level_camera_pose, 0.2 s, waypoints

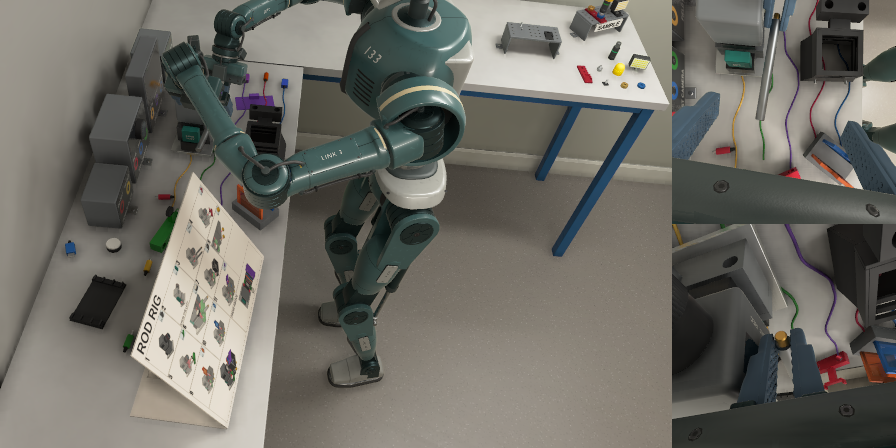R -194 1107 1267, -13 88 -46, 98 4 -19, 13. L -200 974 1119, 10 89 45, 97 0 -23, 106. Base. Camera 1226, 8 77 63, 100 -10 0
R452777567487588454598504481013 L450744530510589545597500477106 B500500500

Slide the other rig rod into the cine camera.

R450777566490589455598502481000
